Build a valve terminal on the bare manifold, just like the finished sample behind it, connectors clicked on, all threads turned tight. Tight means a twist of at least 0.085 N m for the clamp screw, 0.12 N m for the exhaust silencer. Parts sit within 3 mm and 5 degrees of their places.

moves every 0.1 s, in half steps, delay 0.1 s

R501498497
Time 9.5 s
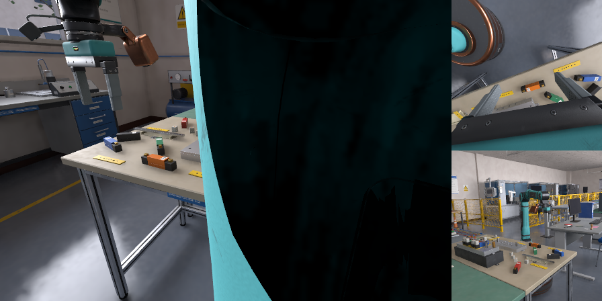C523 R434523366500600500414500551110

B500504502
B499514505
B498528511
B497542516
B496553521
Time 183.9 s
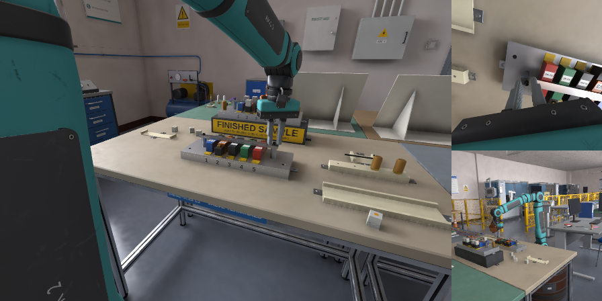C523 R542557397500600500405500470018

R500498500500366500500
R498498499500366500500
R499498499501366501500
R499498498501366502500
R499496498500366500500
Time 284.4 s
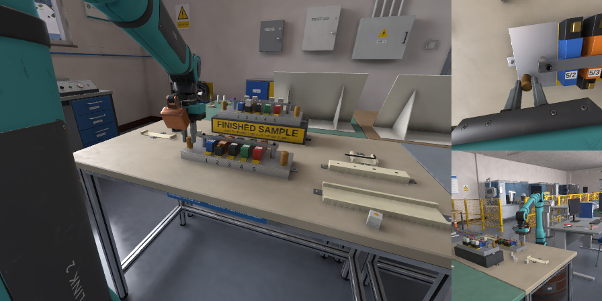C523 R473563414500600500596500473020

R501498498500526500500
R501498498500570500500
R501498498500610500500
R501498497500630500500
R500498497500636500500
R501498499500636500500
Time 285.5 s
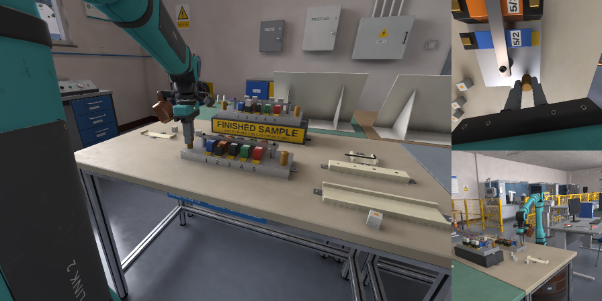C523 R473563414500600500461500408020

R501498497500634500500
R500498497500634500500
R501498496500634500500
R502498496500634500500
R501496496500634500500
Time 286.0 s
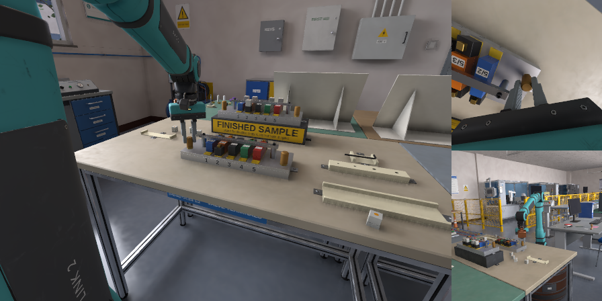C523 R473563414500600500401500487020

R500496496500636500500
R502496498500636500500
R501496497500634500500
R501496497500634500500
R500496497500634500500
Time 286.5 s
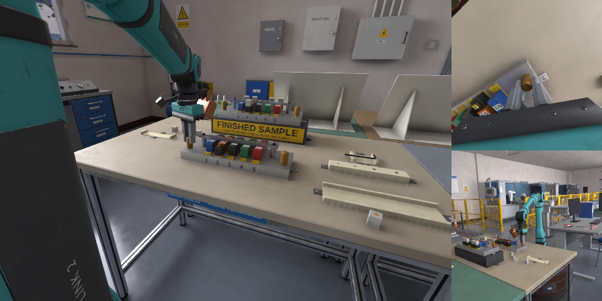C523 R473563414500600500439500579020

R499496497500634500500
R501496498500634500500
R500496498500634500500
R500496498500634500500
R501496498500634500500
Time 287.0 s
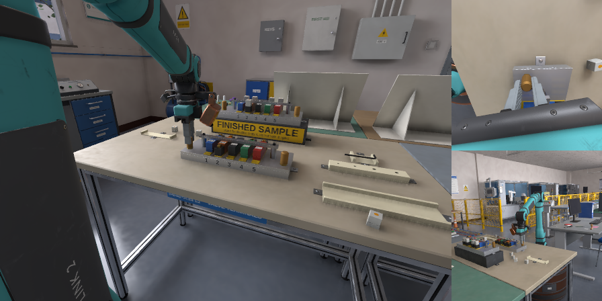C523 R473563414500600500538500593020

R501496497500634500500
R500496497500634500500
R501496498500610500500
R501496498500566500500
hold
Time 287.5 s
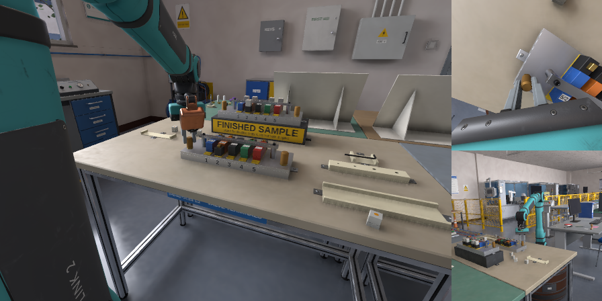C523 R473563414500600500598500522020

hold
hold
R500496498500500500510
R500496498500500500509
hold
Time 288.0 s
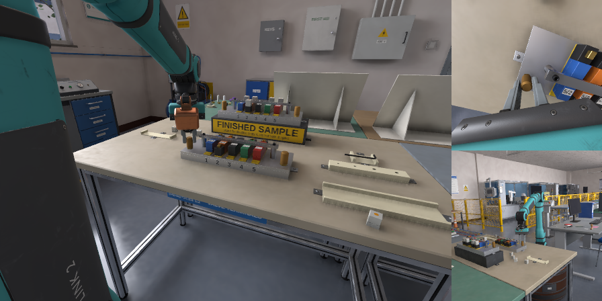C523 R473563414500600500599500517030

hold
R500498498500492500500
R500498498500458500500
R500498498500420500500
R500498498500390500500
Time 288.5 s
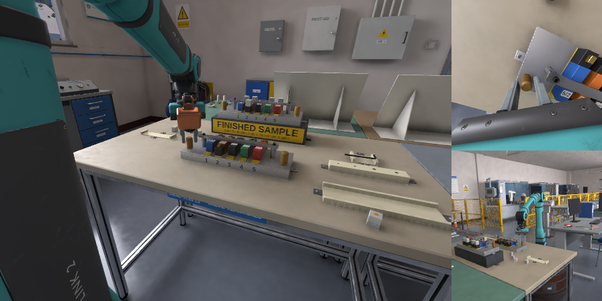C523 R473563414500600500593500537029

R501498498500382500500
R499498497500380500500
R500498497500380500500
R500498497500380500500
R501496497502380499500
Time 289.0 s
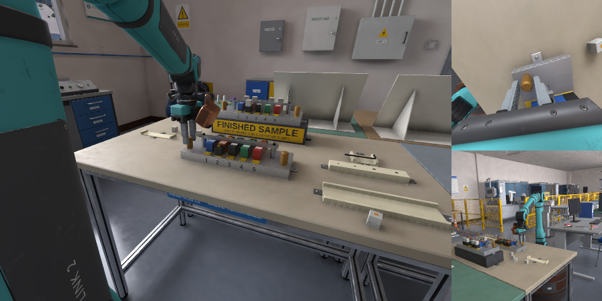C523 R473563414500600500526500597029

R499496498502380499500
R500496498502380500500
R500498498500380500500
R501498498500380500500
R501498498500380500500
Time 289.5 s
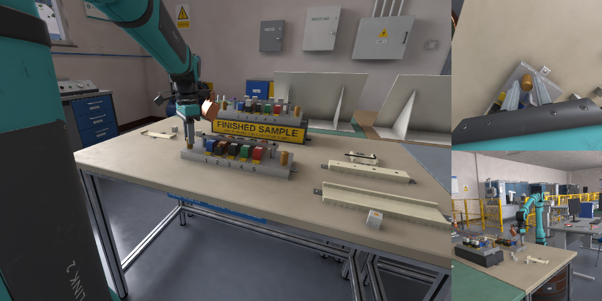C523 R473563414500600500438500578029

R500498497500382500500
R500498497500382500500
R501498497501380502500
R501498497501380502500
R502498498500388502500
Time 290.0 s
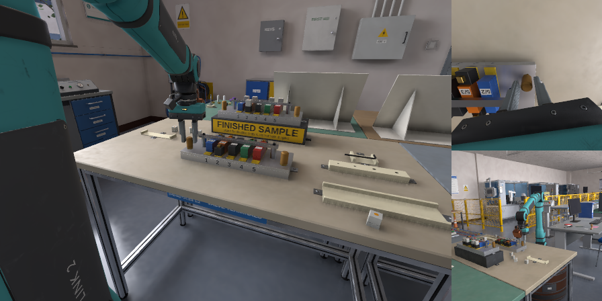C523 R473563414500600500400500497029

R500498498500422500500
hold
R501498498500490500500
hold
hold
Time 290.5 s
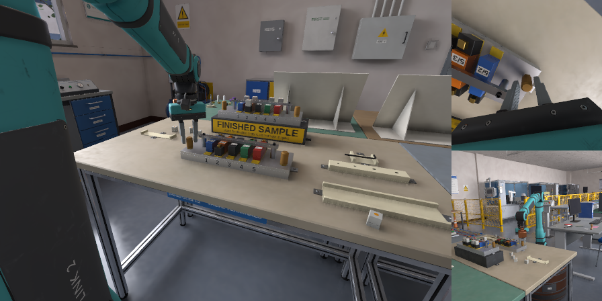C523 R473563414500600500407500463029

R501498498500500500470
hold
hold
hold
R501498498500508500500
R501498498500542500500
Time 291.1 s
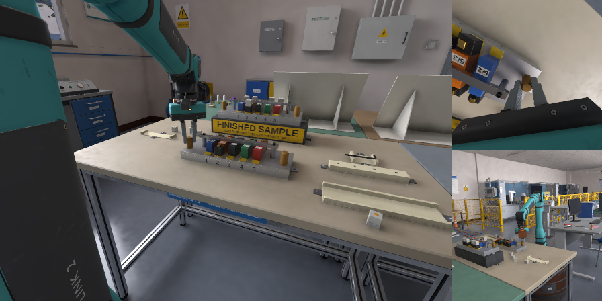C523 R473563414500600500407500464020

R501498498500582500500
R501498498500610500500
R500498498500618500500
R500498498500620500500
R500498500500620500500
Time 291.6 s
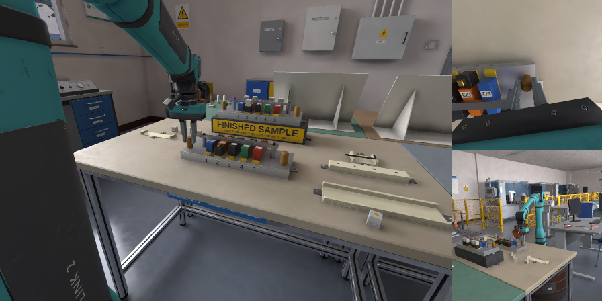C523 R473563414500600500408500538020

R502498499500620500500
R502498499500618500500
R501498499500620500500
R501498498500620500500
R501498498500620500500
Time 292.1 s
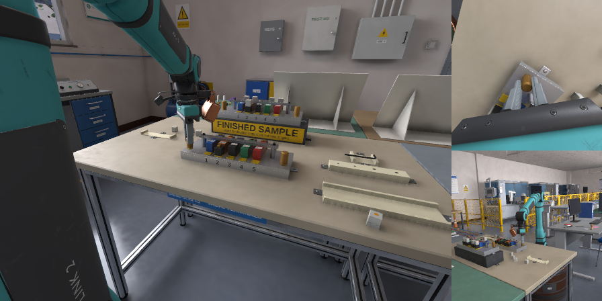C523 R473563414500600500475500597020

R502498499500620500500
R502498498500622500500
R502498498500622500500
R499496498500622500500
R499496498500622500500
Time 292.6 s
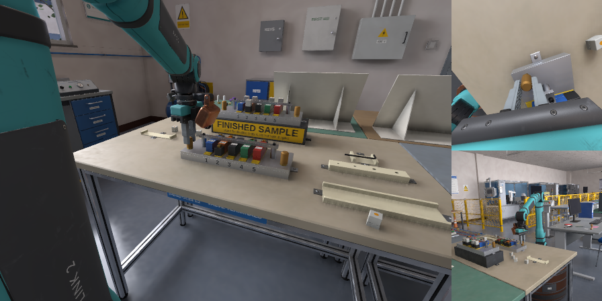C523 R473563414500600500562500579021

R500496497500624500500
R501498498500616500500
R501498498500582500500
hold
hold
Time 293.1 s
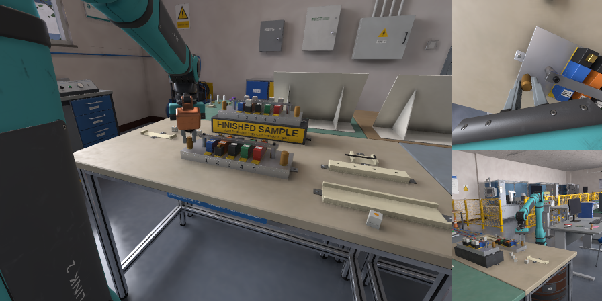C523 R473563414500600500598500518021

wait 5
R500500498
hold
hold
R500500498500502500510
R500500498500502500509
hold
hold
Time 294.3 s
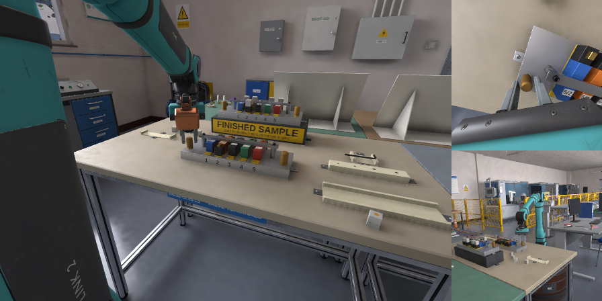C523 R473563414500600500598500517029

R501484496
R500462498
R500438502500498500500
R497426508500494500500
R487434528500486500500
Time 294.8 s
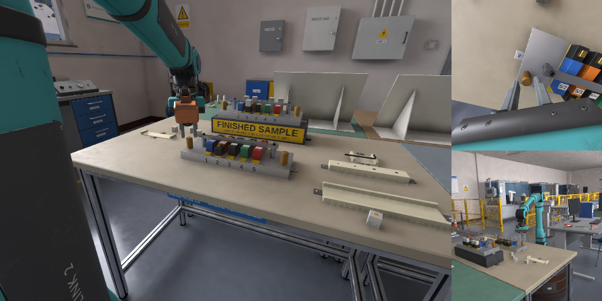C523 R473555415500600500598500518029

R472456560500476500500
R458480591500464500500
R449496611500454500500
R446498619502448501509
R446498620502446501500
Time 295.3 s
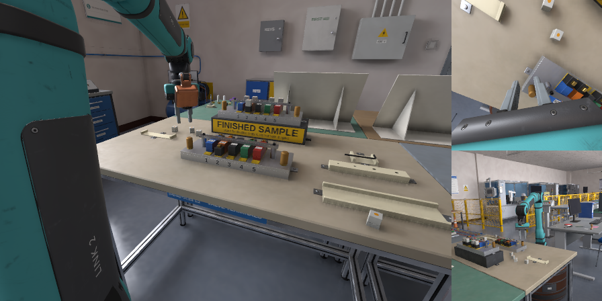C523 R464549434501600500589500545039

R446498621502446501500
R447498622502446501500
R446498621502446501500
R447500621502446501500
R447510618501448501500
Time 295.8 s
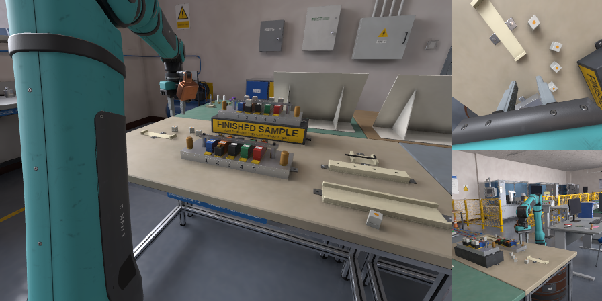C523 R452549462500600500563500578038

R448524614501448502500
R456546598501452502500
R466566573500458500500
R481572544502468499500
R493564520503480501500
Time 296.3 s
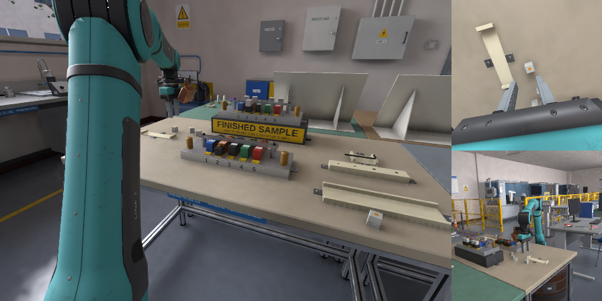C523 R443561482500600499532501595038

R499542504503490501500
R502522499
hold
hold
hold
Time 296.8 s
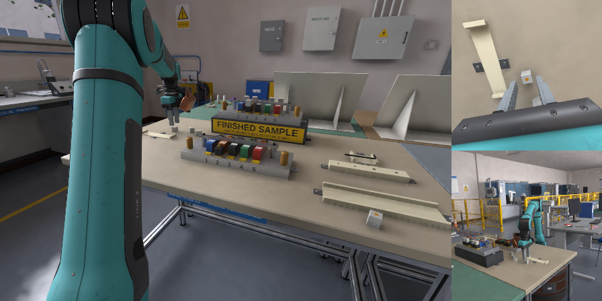C523 R443567483500600500528500596038

hold
hold
hold
R499494498
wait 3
R501510498
R499524498
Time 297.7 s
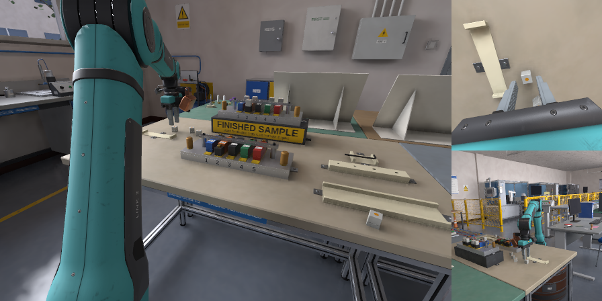C523 R442567483500600500528500596038

R499532498
R499528498
R501520498
R501512498
hold
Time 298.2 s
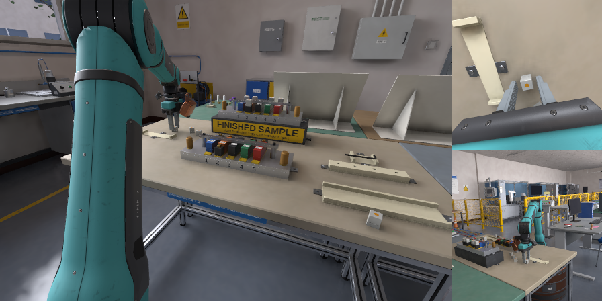C523 R442573483500600500528500596038

R501498498500500500461
hold
hold
hold
R499492498
R499472498
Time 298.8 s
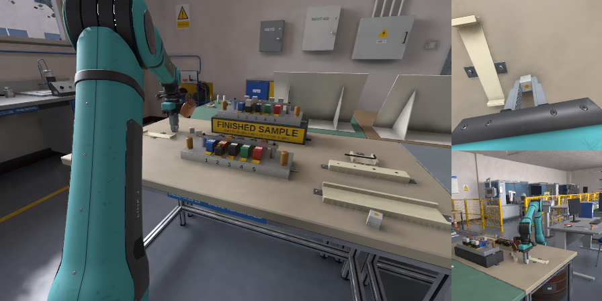C523 R442573483500600500528500596021

R501446498
R503412497500496500500
R508392491500490500500
R526394474500476500500
R549412450500460500500
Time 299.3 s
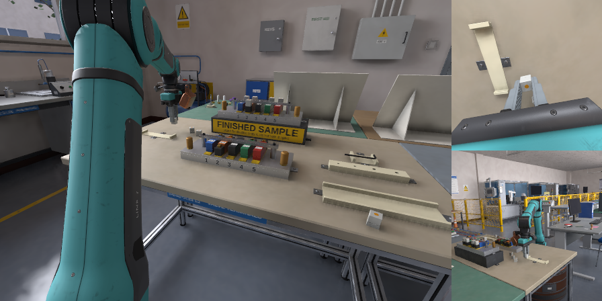C523 R443558483500600500525500597021

R575440423500444500500
R589458409500434500500
R598476401500428500500
R600486400500426500500
R601492398500426500500
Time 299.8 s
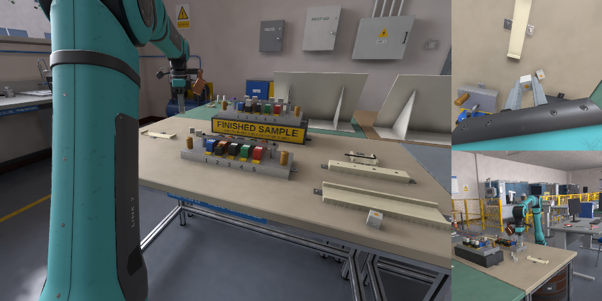C523 R460547466499600500479500598021

R599494397501426498500
R600496398501426498500
R600498397499426497500
R599500399498426499500
R597502402500428500500
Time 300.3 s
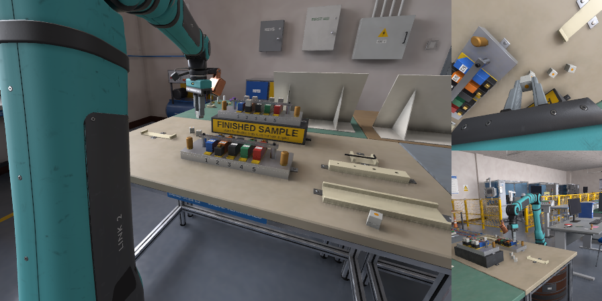C523 R482547443500600500429500570021

R588512409500438500500
R574522424500452500500
R548534450499470498500
R526538475499484498500
R507528491
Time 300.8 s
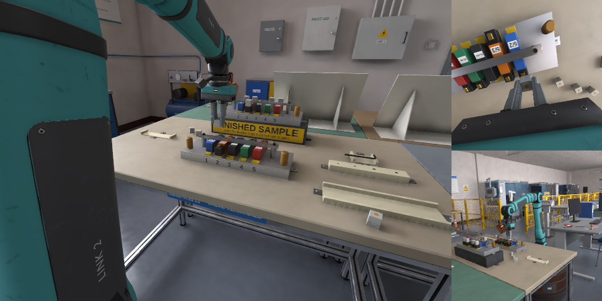C523 R499552427499600500407499538021

hold
R499500498
hold
hold
R499502498500498500500
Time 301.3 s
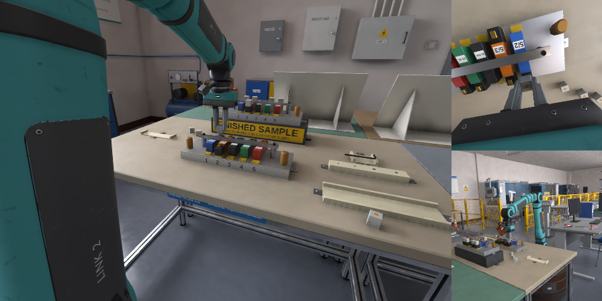C523 R499555426500600500407500536021

R498506501
R498510501
R500514500
R501516497503500501500
R501518497
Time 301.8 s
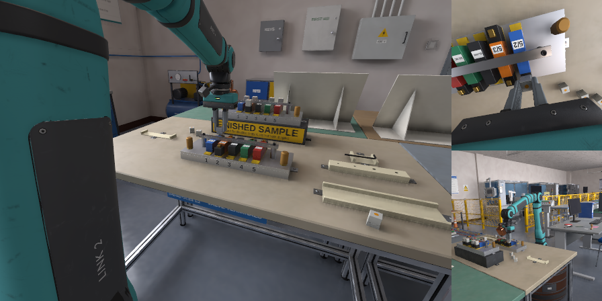C523 R499557427500600500406500535021

R501520497
R501522497
R501524497
R501522497
R501518497
R501512497
R501510497
R501508497
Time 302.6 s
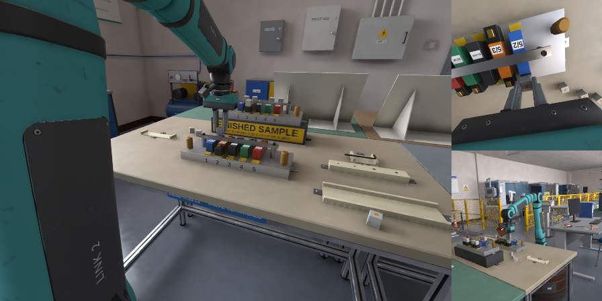C523 R499557426499600501407499536021

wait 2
R501500497
R501494497
R501488497
R501484497499506498500
R501486497499544498500
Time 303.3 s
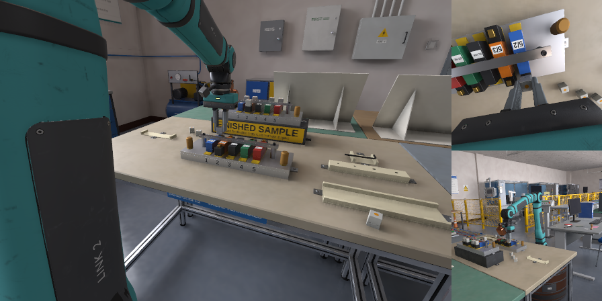C523 R499555426500600501407499536021

R499492498500586500500
R499496498500616500500
R499498498500624500500
R500498497500626500500
R499498497500626500500
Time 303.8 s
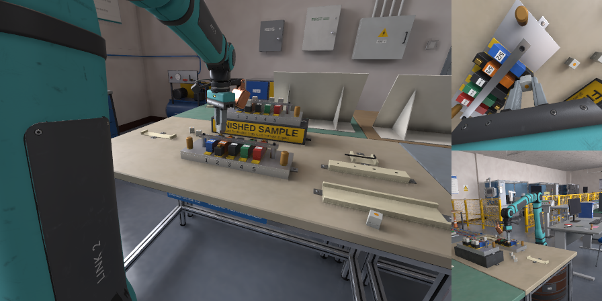C523 R499555426500600500461500592021

R501498498500626500500
R500498498498618500500
R500498498498582500500
R500498498500540500500
hold
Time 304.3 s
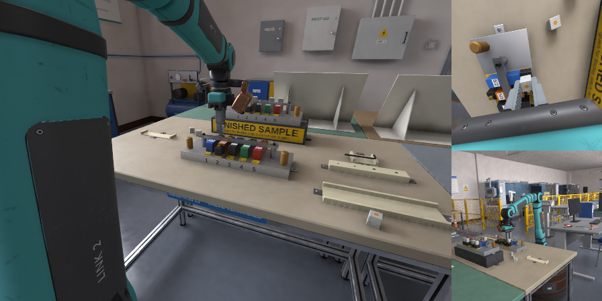C523 R499555426500600500535500594021

hold
R499496498500500500500
R499498498
R499500498500502500500
R499504498
R499510498500502500500
R499514498
